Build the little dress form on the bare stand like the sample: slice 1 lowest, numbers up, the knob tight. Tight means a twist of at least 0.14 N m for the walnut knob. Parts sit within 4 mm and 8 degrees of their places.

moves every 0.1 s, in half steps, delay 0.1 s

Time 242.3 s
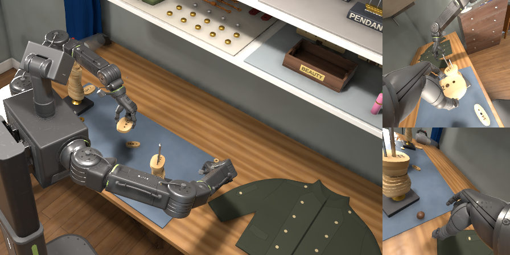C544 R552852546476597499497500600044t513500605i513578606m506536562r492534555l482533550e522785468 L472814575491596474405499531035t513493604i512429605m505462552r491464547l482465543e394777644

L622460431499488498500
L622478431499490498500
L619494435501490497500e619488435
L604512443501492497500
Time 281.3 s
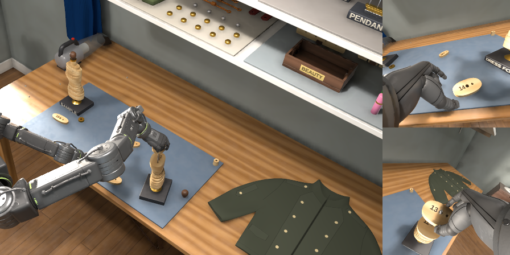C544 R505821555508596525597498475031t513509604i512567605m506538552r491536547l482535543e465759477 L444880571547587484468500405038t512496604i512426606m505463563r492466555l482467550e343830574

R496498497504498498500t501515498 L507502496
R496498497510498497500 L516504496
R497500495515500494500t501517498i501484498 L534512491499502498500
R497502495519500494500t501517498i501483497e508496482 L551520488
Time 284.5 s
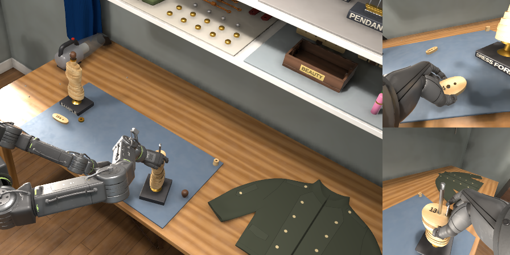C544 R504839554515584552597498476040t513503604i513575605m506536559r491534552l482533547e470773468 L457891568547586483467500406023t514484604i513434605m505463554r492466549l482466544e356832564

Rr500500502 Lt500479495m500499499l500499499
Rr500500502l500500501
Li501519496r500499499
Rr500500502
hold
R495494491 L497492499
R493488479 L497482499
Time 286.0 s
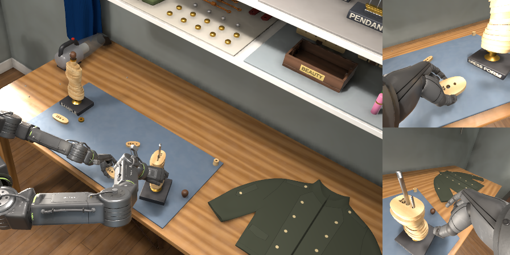C544 R506841533507586550599498490034t513507604i513571605m506537562r491534556l482533550e475773445 L457879568539589476448500415024t513485605i512433605m505462553r491464547l482465543e355825574

R541582400485454501500t500503500i500495500r501500500e494532423 L498462501507548508500t501481496i502517497
R542584402487454500500t500504500r500500501e492538431 L499462503507548508500t501479495i502520496
R542586406487458498500t500506500i500493500r499500500e491542446 L500462500508546507500t501477494i502522495
R541584412487462498500t499500500i500499500 L501462502507544505500t502476494i503523495
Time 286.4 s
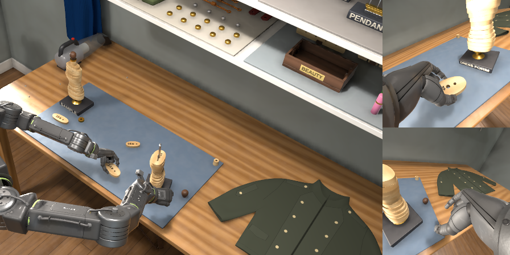C544 R512854518494590543599499514028t513511604i513566605m506537562r492534556l482533550e474777432 L457874568528591471428500431023t513484605i513433605m505462553r491464547l482465543e355818579

R537578430490468499500t500501500 L501464502507538505500i503523495
R533568448492474498500 L500466500505534504500e513452520
R526556468t500501500 L498472501504526503500
R517542486 L498478501504520503500t502480495i501519496
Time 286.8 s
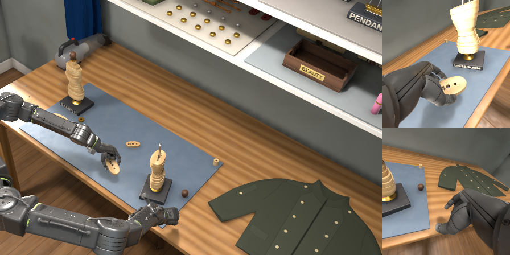C544 R518867505487592536594500533025t513513604i513565605m506537562r491534556l482533550e474782428 L458869568519593469415500448023t513484605i513433605m505462553r491464547l482465543e356811583

R510528497 L498486501t502486497i501514498
R503514501 L497492499t501491498i500509499
hold
Lt501489498i501510499
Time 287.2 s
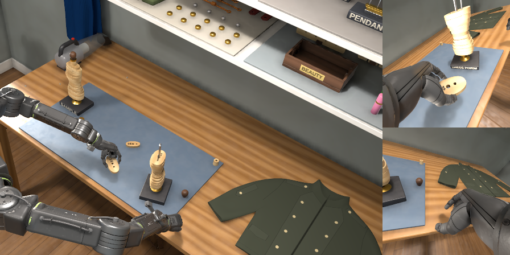C544 R521873504486593535593500536025t513514604i513565605m506537562r491534556l482533550e474785431 L458866568515594470411500455024t513484605i513433605m505462553r491464547l482465543e357807585

hold
hold
Li501511499
Lt500488498
R498498501
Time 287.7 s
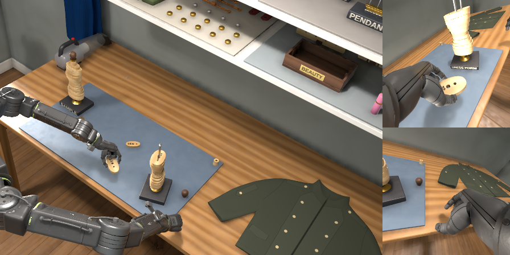C544 R521873504487593535593500536025t513514604i513565605m506537562r491534556l482533550e474785431 L458866568515594469410500455024t514485604i513433605m505462553r491464547l482465543e357807585

hold
R496498502
hold
hold
hold
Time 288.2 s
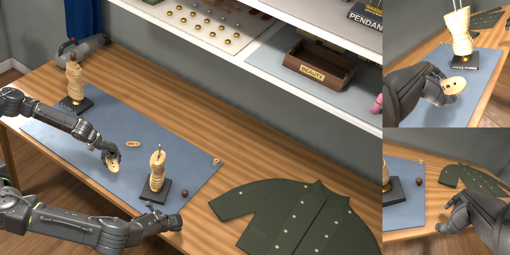C544 R521873504487593535593500536025t513514604i513565605m506537562r491534556l482533550e474785431 L458866568515594469410500455024t513484604i513433605m505462553r491464547l482465543e357807585

R497498499
B503498502
B509495506
B518491512
B526486517
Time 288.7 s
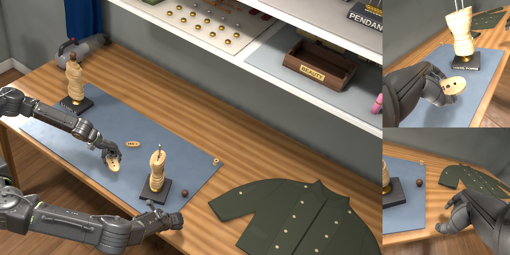C544 R522873506486593535593500537025t513514604i513565605m506537562r491534556l482533550e476785432 L458866569516594470411500454024t513484604i513433605m505462553r491464547l482465543e358807585

B534482522
B540479527
B546477531
B551474533
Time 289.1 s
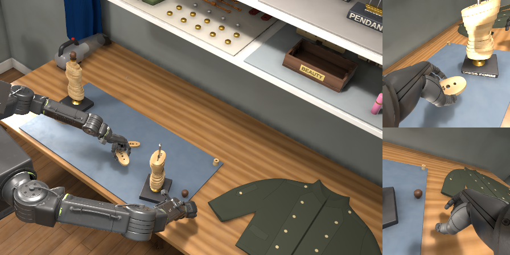C544 R536873522484593534590500543025t513514604i513565605m506537562r491534556l482533550e492785444 L468866581517594471414500448024t513484604i513433605m505462553r491464547l482465543e366807589

B554473535
B556472537
B557471538
B557471537
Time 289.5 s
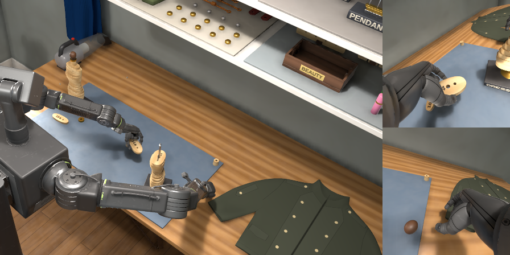C544 R554873548480593532585500552025t513514604i513565605m506537562r491534556l482533550e518785465 L480866599520594473420500440024t513484604i513433605m505462553r491464547l482465543e377807597

B555472536
B551474534
B547476531
B541479527
